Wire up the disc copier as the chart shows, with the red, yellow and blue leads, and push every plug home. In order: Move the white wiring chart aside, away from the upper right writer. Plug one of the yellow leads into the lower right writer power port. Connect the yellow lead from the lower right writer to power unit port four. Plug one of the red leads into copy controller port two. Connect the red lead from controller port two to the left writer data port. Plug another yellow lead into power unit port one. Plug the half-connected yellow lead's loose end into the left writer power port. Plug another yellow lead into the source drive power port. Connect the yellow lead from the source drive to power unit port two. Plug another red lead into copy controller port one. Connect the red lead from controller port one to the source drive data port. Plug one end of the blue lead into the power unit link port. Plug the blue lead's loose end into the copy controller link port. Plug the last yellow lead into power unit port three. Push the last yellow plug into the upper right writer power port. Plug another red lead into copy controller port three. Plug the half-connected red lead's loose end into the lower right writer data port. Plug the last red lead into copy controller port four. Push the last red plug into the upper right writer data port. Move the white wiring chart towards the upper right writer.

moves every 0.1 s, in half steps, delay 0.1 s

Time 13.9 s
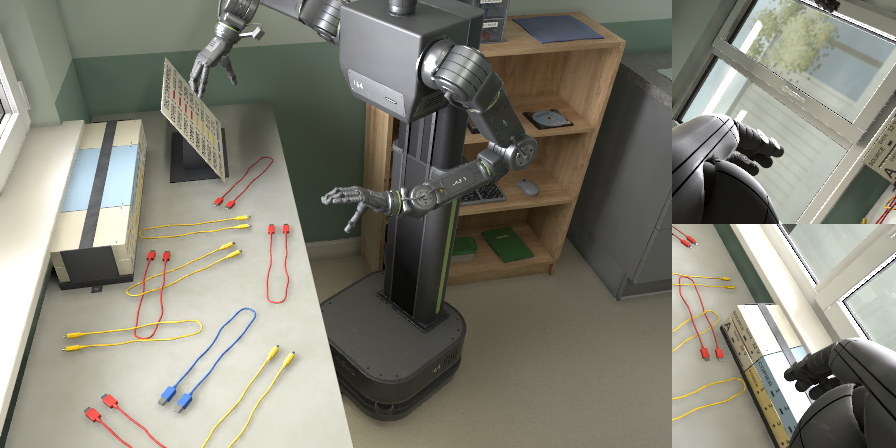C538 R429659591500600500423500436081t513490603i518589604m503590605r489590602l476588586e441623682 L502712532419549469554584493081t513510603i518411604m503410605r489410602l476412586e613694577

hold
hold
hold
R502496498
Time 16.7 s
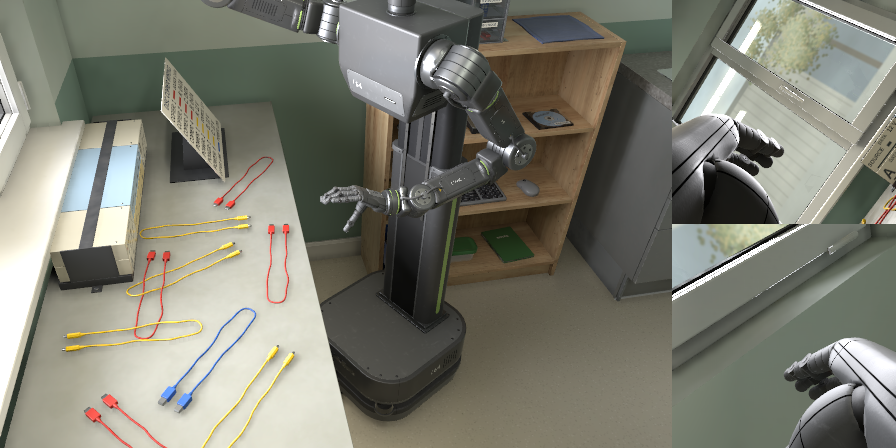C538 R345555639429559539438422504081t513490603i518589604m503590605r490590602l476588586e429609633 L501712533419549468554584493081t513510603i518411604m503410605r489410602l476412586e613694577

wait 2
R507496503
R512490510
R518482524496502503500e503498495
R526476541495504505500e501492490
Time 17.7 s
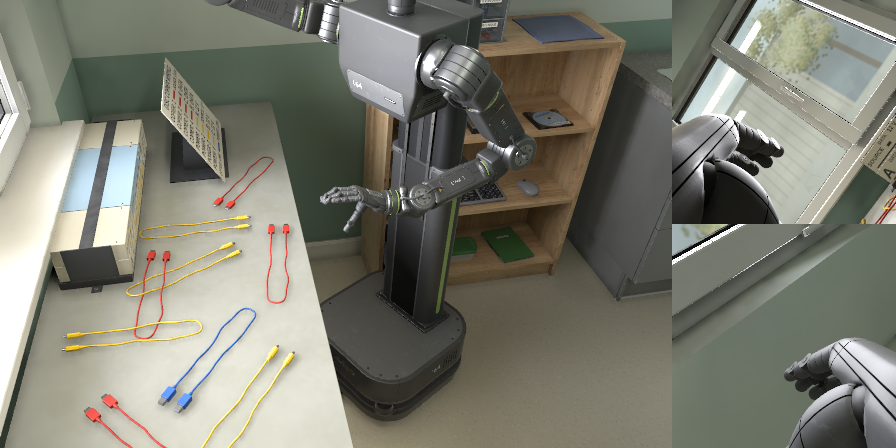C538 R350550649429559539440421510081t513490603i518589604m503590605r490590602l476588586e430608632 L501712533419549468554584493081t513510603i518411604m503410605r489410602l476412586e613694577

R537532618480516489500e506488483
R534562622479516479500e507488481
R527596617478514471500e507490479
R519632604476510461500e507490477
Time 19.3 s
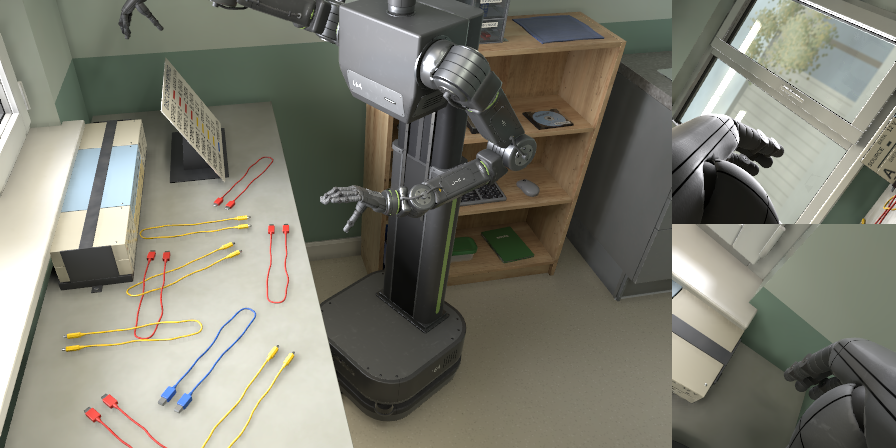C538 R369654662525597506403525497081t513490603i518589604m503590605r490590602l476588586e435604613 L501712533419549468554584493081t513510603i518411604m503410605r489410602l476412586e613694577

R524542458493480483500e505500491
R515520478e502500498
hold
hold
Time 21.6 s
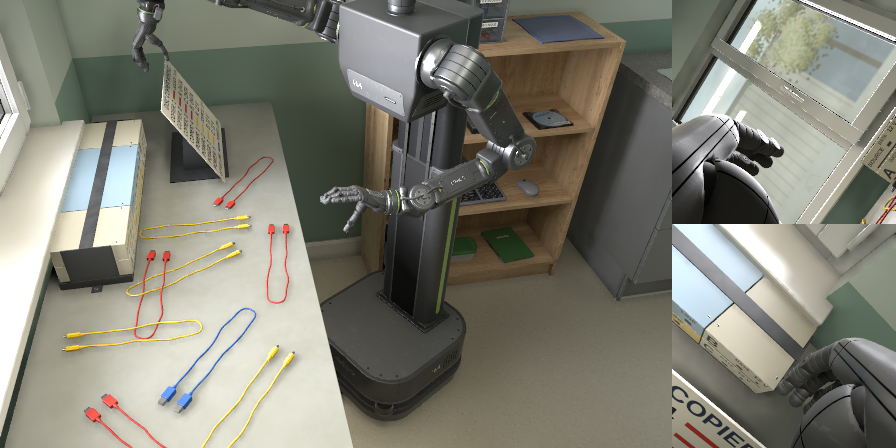C538 R376669653537593507409538482048t513511605i518571606m503572605r490570602l477572592e436602611 L501712533419549468554584493081t513510603i518411604m503410605r489410602l476412586e613694577

Rt500505500i500498500m500498500
Rt501522496i500489499m500495499
R506504499t500501500i500499500m500499500
R514536500500502500500t500492500i500501500
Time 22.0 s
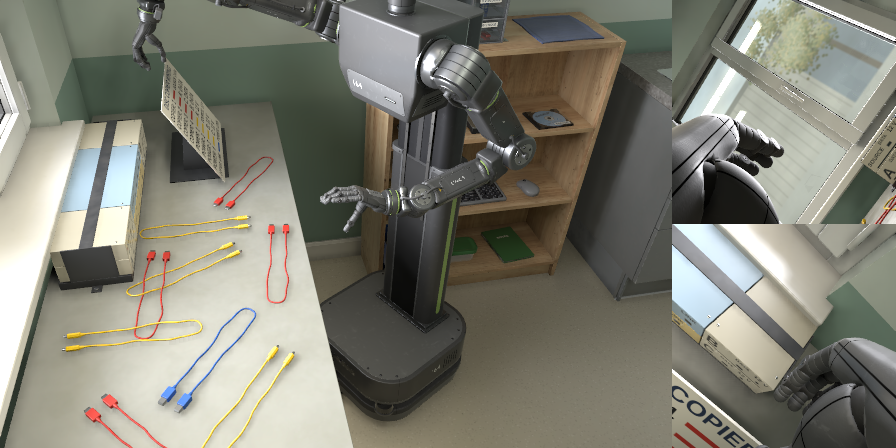C538 R376669653537593507409538482030t513523603i518564605m504567605r490568602l477570592e436602611 L501712533419549468554584493081t513510603i518411604m503410605r489410602l476412586e613694577

R526574500
R535598503e491528493
R537602503e490528497
R531582504500502500500
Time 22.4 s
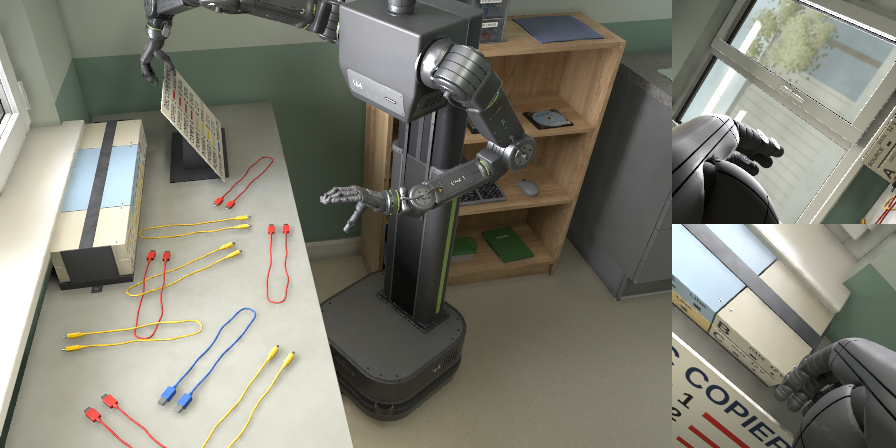C538 R381683653537593507409538483044t513511604i518567605m503568605r490568602l477570592e435606610 L501712533419549468554584493081t513510603i518411604m503410605r489410602l476412586e613694577

R525558502e493528493
R516530502e497520492
hold
hold
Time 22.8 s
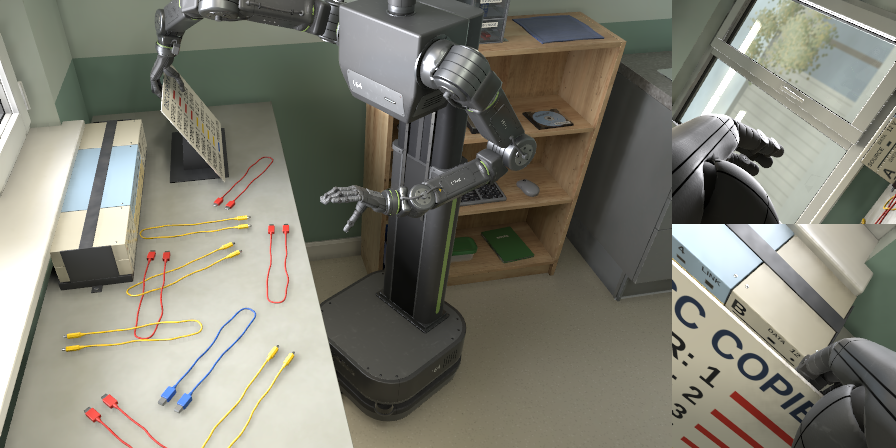C538 R384693654537593506409538484044t513511604i518567605m503568605r490568602l477570592e434611609 L501712533419549468554584493081t513510603i518411604m503410605r489410602l476412586e613694577

Rt500503500i500497500m500497500r500497500l500498500
Rt500505500i500495500m500495500r500495500l500496500
Rt500505500i500495500m500495500r500495500l500496500
Rt500505500i500495500m500495500r500495500l500496500
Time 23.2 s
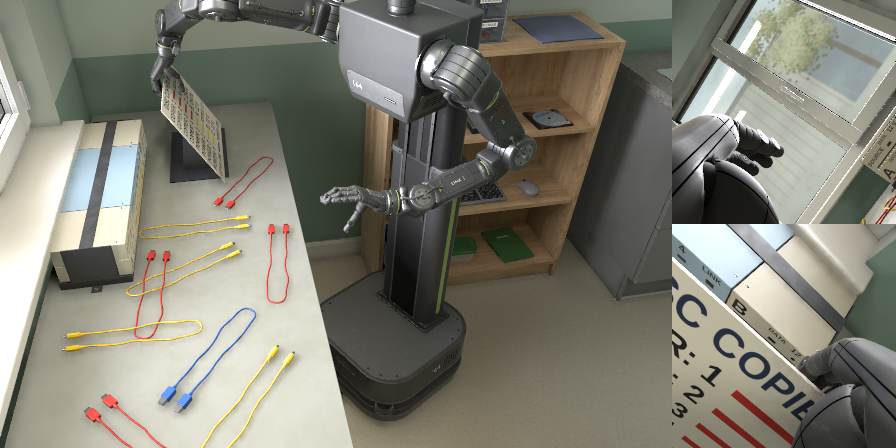C538 R384693654537593506409538484038t513514604i518564606m504564605r490565602l477567592e434611609 L501712533419549468554584493081t513510603i518411604m503410605r489410602l476412586e613694577

Ri500494500m500495500r500495500l500496500
Rt500504500i500494500m500495500r500495500l500496500
Rt500503500i500494500m500495500r500495500l500496500
Rt500504500i500494500m500495500r500495500l500495500
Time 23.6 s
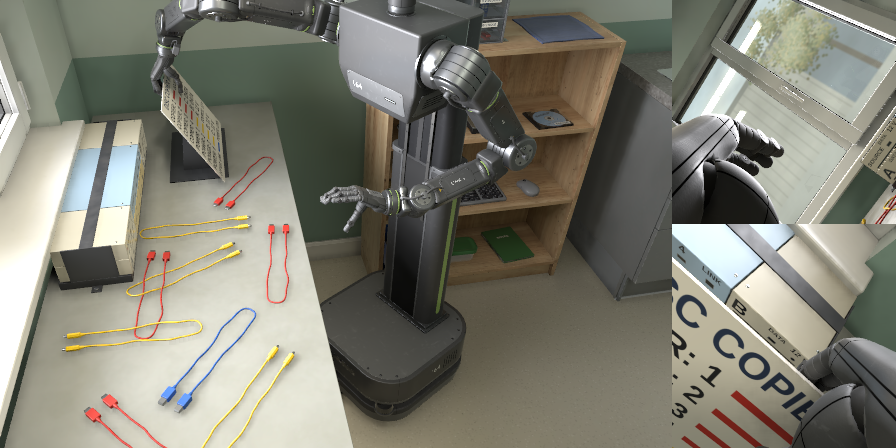C538 R384693654537593506409538484027t513519604i518557606m504558605r490559602l477562592e434611609 L501712533419549468554584493081t513510603i518411604m503410605r489410602l476412586e613694577

Rt500504500i500494500m500495500r500495500l500495500
Rt500504500i500494500m500495500r500495500l500495500
Rt499504500i500494500m500495500r500495500l500495500
Rt499504500i500494500m500495500r500495500l500495500
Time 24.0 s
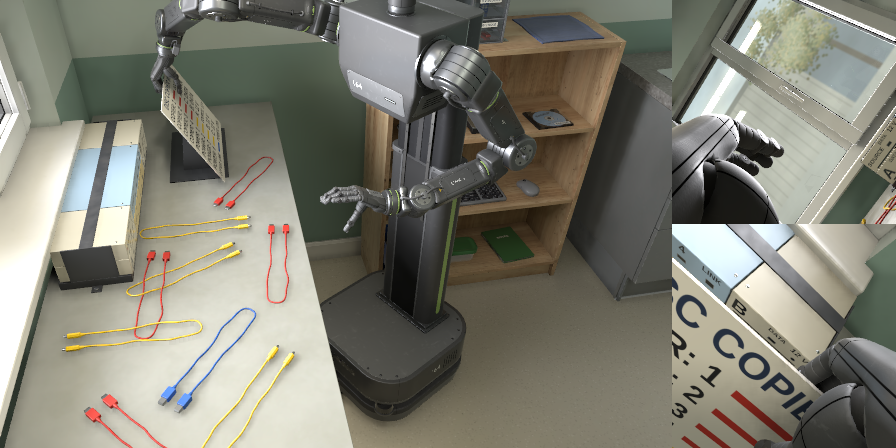C538 R384693654537593506409538484015t513523604i518550606m504552605r490552602l477556592e434611609 L501712533419549468554584493081t513510603i518411604m503410605r489410602l476412586e613694577

Rt500504500i500493500m500495500r500495500l500495500
Rt500504500m500495500r500495500l500495500
Rt500505500i500498499m500495500r500494500l500495500
Rt500505500m500495500l500495500
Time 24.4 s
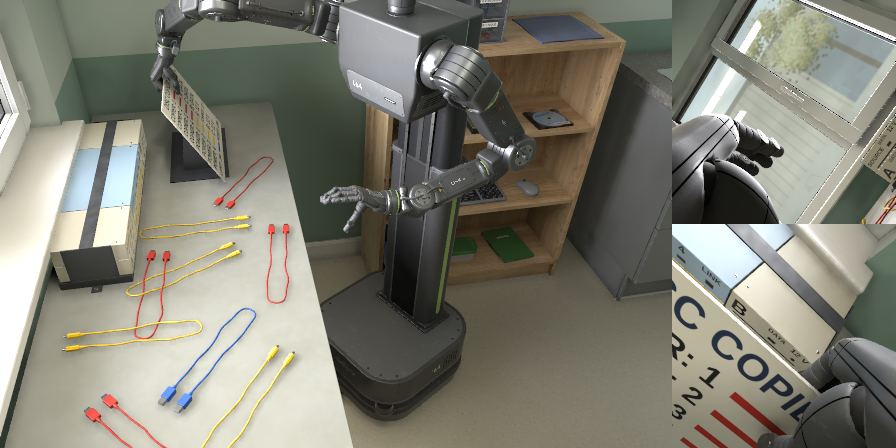C538 R384693654537593506409538484005t513528604i518544606m504546606r490546602l477550592e434611609 L501712533419549468554584493081t513510603i518411604m503410605r489410602l476412586e613694577

Rt500505500l500495500
Rt500502500i500499500m500499499l500496500
Rt502517493i499490496m500495496r500496498l500494500
Rt505532482i498481491m501490494r501494497l501497499
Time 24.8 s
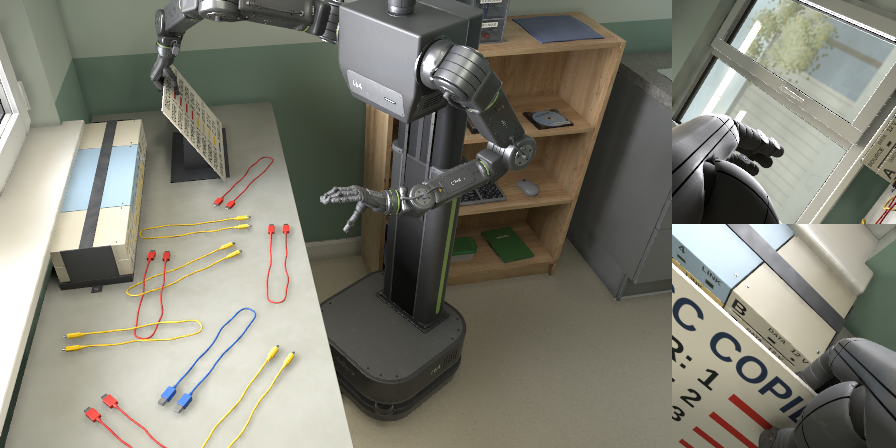C538 R384693654537593506409538484001t513531605i518544606m503544606r489544603l476545592e434611609 L501712533419549468554584493081t513510603i518411604m503410605r489410602l476412586e613694577

R502498500t507541470i498476486m501487492r501492496l502496499
Rt507540471l502496498
Rm499487492
Ri498476486
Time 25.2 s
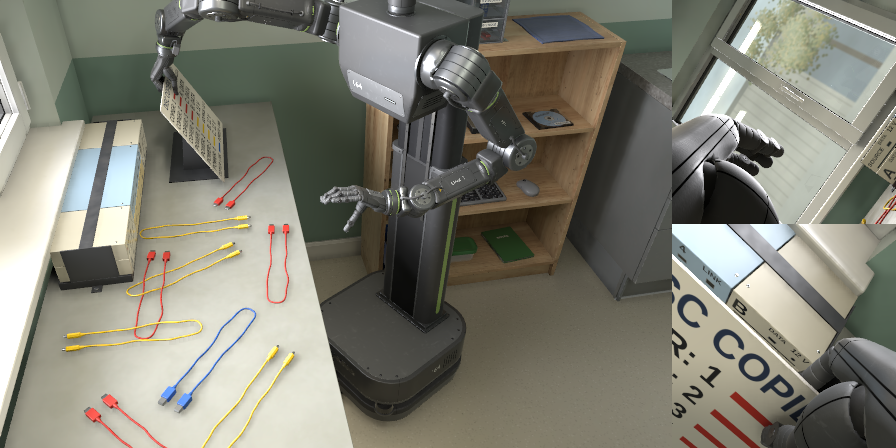C538 R384693654537592506409538483000t513533604i517542605m504542605r489542602l476543592e434611609 L501712533419549468554584493081t513510603i518411604m503410605r489410602l476412586e613694577

Rm501487493
Rr502493497
hold
hold
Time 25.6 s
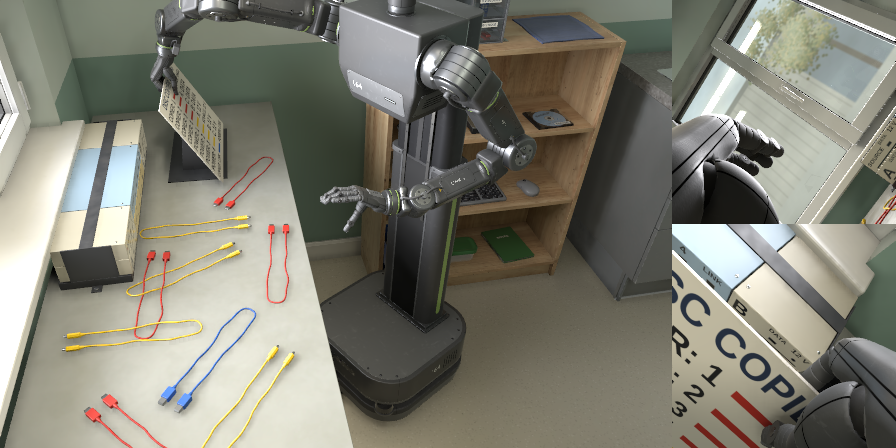C538 R384693654537593506409538483000t513533604i517542605m502542605r489542602l476542592e434611610 L501712533419549468554584493081t513510603i518411604m503410605r489410602l476412586e613694577

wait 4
R506496499
R516488502
R527480504
R539472506t506539472l503497499
R546468508
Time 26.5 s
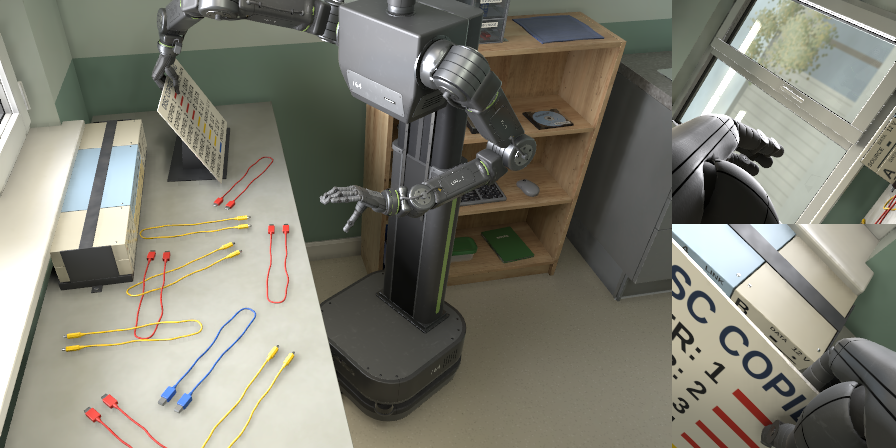C538 R386692654537593506409538483000t513534603i517543605m502542605r489541602l476541591e435609609 L501712533419549468554584493081t513510603i518411604m503410605r489410602l476412586e613694577

R551460507t505538473i498474485l501499500
R550454507
R537444507
R519438503
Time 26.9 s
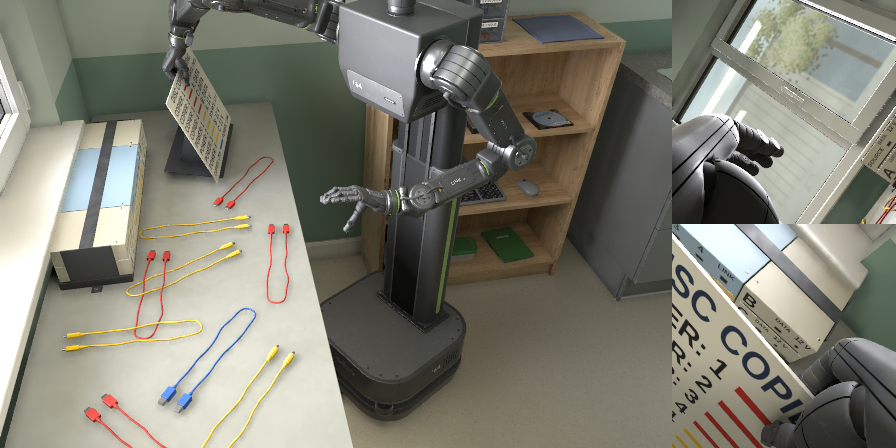C538 R394686656537593506409537484000t513534603i517543606m502541605r490540602l478540591e438603606 L501712533419549468554584493081t513510603i518411604m503410605r489410602l476412586e613694577

R508452501
Ri498473483m502489493r501498499
hold
hold
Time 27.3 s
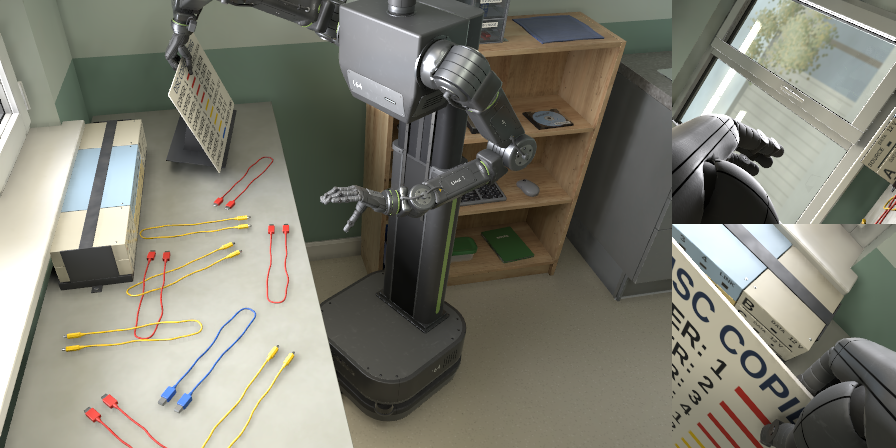C538 R397678656537593506409537484000t514533604i517543606m503541605r490539601l478540591e441599605 L501712533419549468554584493081t513510603i518411604m503410605r489410602l476412586e613694577

hold
R513492508500506500500
R527486518502514500500e505486505
R543482530502522500500e507482505
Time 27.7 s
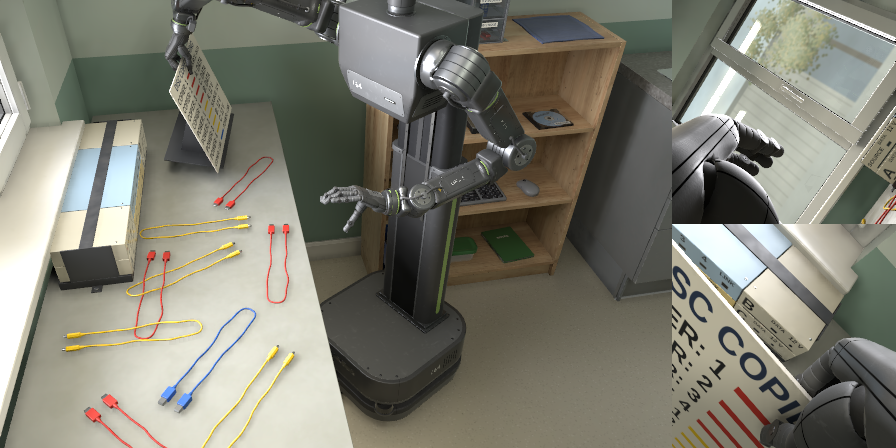C538 R397678656537593506409538484000t514533604i517543605m504541605r490540601l478540591e441599605 L501712533419549468554584493081t513510603i518411604m503410605r489410602l476412586e613694577

R552482539500528500500
R555488543500532500500
R551492545500534500500
R545496544502536498500
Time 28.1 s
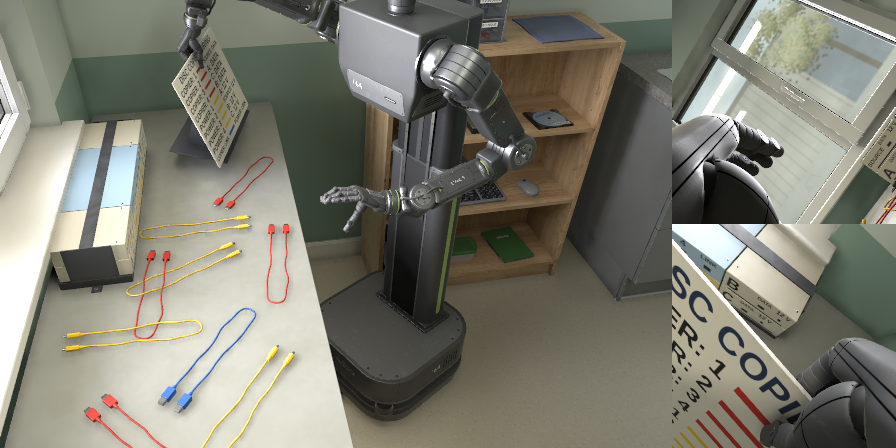C538 R405676663537593500407537500000t514533604i517543605m504541605r490540601l478540591e442596607 L501712533419549468554584493081t513510603i518411604m503410605r489410602l476412586e613694577

R541496543502536498500
R534496541502534498500t503539473r500498499
R530496540500534500500
R524496539500534500500
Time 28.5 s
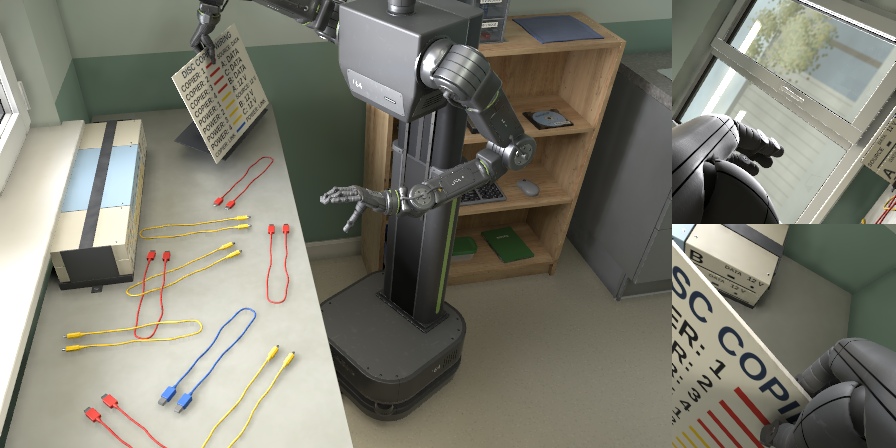C538 R412676671537593492410538521000t514533604i517543605m504541605r490540601l478540591e441596609 L501712533419549468554584493081t513510603i518411604m503410605r489410602l476412586e613694577

R518496538500534500500e491504520
R511496537502534500500e491506520
R505496536502534500500
R501496534500534500500
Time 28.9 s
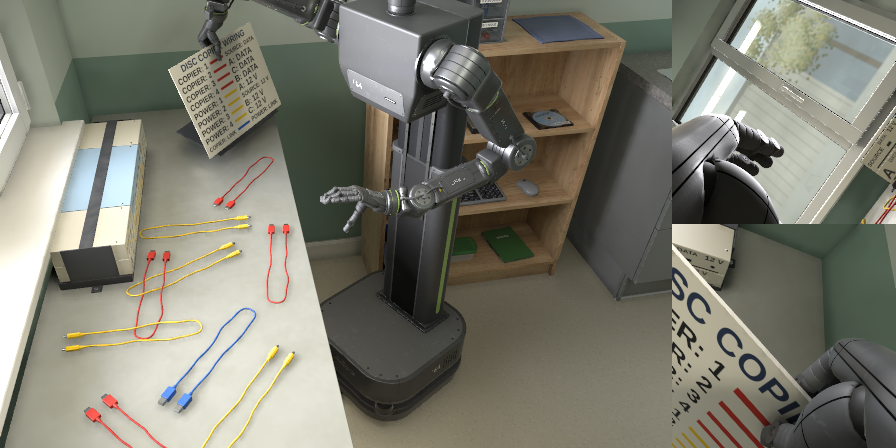C538 R415676678534593484416537540000t513533604i517543605m504541605r490540602l478540591e439597612 L501712533419549468554584492081t513510603i518411604m503410605r489410602l476412586e613694577

R497496535500534500500
R489494534500534500500
R485496533500534500500
R478496529500534500500
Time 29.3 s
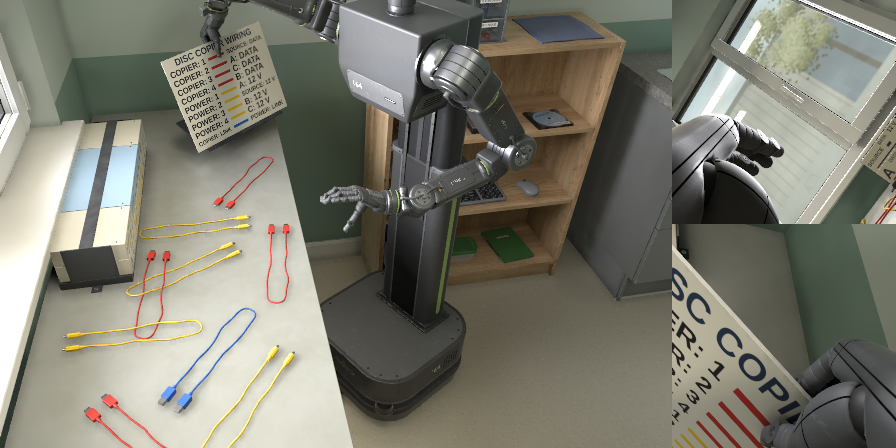C538 R414676684529593477427537557000t513533604i517543605m504541605r490540602l478540591e436600616 L501712533419549468554584492081t513510603i518411604m503410605r489410602l476412586e613694577

R474496530502534500500
R468494529502534500500
R462496528500534500500
R455496527500534500500
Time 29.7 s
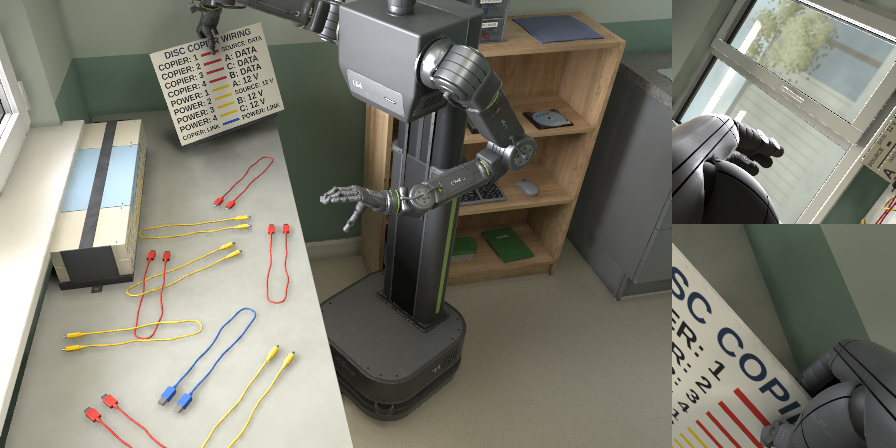C538 R408676689524593471441537572000t513533604i517543605m504541605r490540602l478540591e433606618 L501712533419549468554584493081t513510603i518411604m503410605r489410602l476412586e613694577

R451498527500536500500
R445502526500536502500
R443508524500534502500
R446512520500528502500e487532532
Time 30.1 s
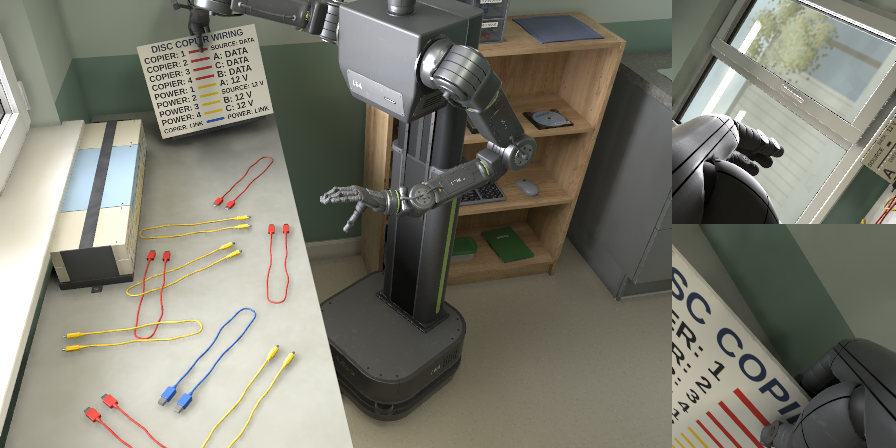C538 R399676694517593466459538583000t513533604i517543605m504541605r490540602l478540591e430612623 L501712533419549468554584492081t513510603i518411604m503410605r489410602l476412586e613694577

R456516515500524502500e490526528
R473524508
R490532503
R500534500
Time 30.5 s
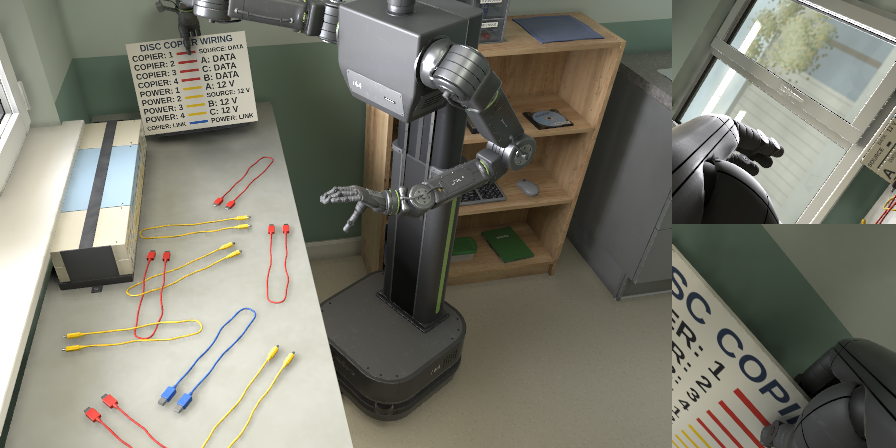C538 R389680697512593464472537588000t513533604i517543605m504541605r490540602l478540591e427618628 L501712533419549468554584492081t513510603i518411604m503410605r489410602l476412586e613694577

R504530501500500500500
R502522514
R496518527t503539473m501490494r500499500
R491518538
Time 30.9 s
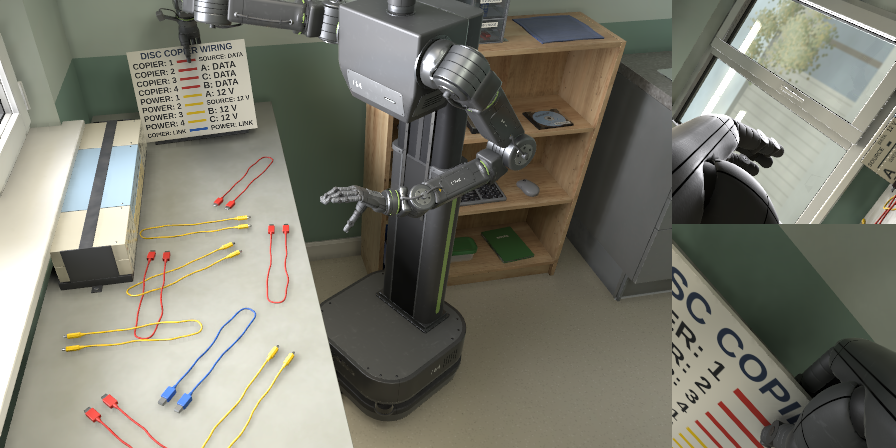C538 R389686698511593465473537589000t513533604i517543605m504541605r490540602l478540591e427622629 L501712533419549468554584493081t513510603i518411604m503410605r489410602l476412586e613694577

R490520542
R492518540t503539473m502488493r501496498l500499500
R493516535
R496512527
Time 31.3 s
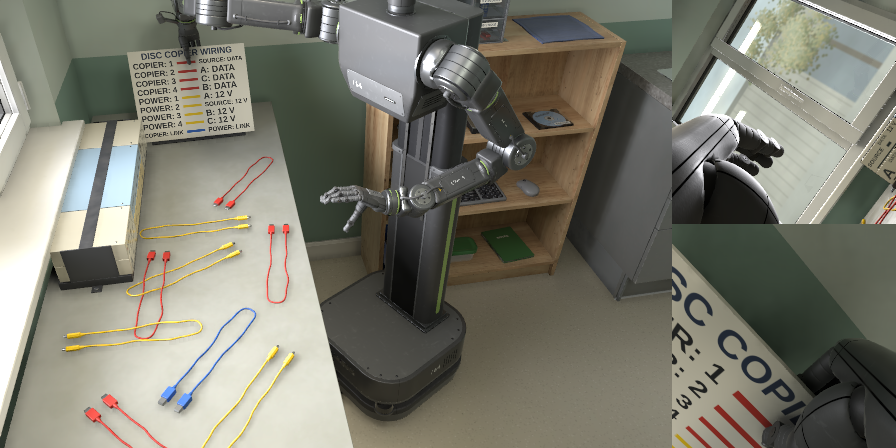C538 R387691705512593464472538588000t512533604i517542605m502542605r490542603l477541592e426626637 L501712533419549468554584492081t513510603i518411604m503410605r489410602l476412586e613694577

R497510519m501489493l502497499
hold
hold
hold
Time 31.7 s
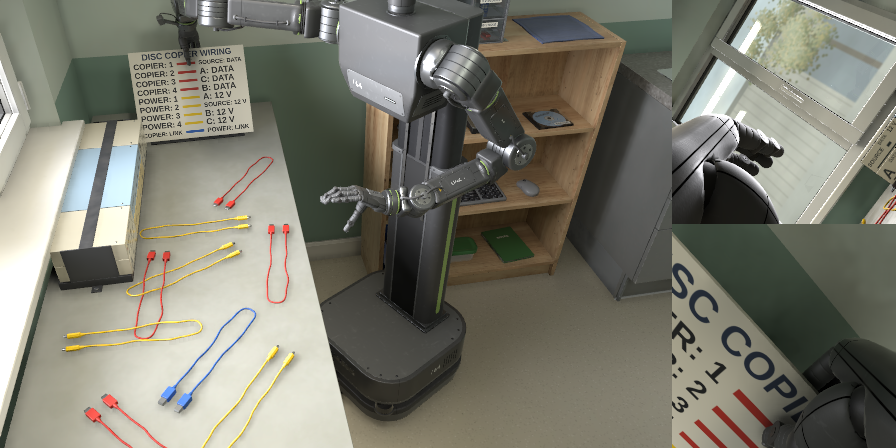C538 R385693709512593464472538588000t512533604i517542605m504542605r490541603l477541592e426628642 L501712533419549468554584492081t513510603i518411604m503410605r489410602l476412586e613694577

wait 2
R504500499t500522489i499486493m500494497r500498499l501498499
Rt500501500i500499500m500499500r500499500l500501500
R502494502500502500500t500499500i500501500m500501500r500501500
R503488504t500499500i500502500m500502500r500502500l500502500
R501474508t500499499i500502499m500502499r500503500l500502500
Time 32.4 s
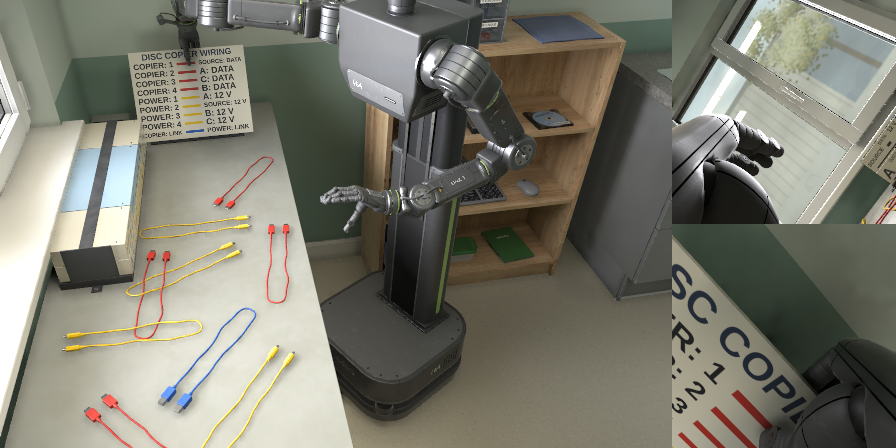C538 R385693710511593464473538589001t513530604i517544606m504543606r490542603l477542592e426628642 L501712533419549468554584493081t513510603i518411604m503410605r489410602l476412586e613694577

R498458514t500499499i500503499m500503499r500503500l500503500
R497442521t500493500i500510499m500510500r500510500l500513500e505474523
R495430523t500488501i500517499m500512500r500513499l499518500
R496424527t500486501i500518499m500516500r500516500l500514500
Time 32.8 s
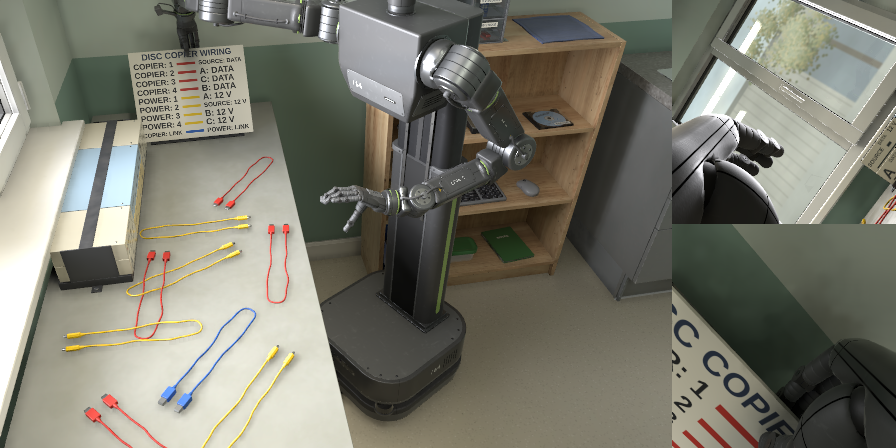C538 R384685712511593464473538589012t513526604i517551605m504550605r490549603l477551593e426626644 L501712533419549468554584492081t513510603i518411604m503410605r489410602l476412586e613694577

R496426527t500491500i500510500r500512500l501508499
R497450519t500496500i500503501m500506500r500507500l500506499
R499476508i500499501
hold
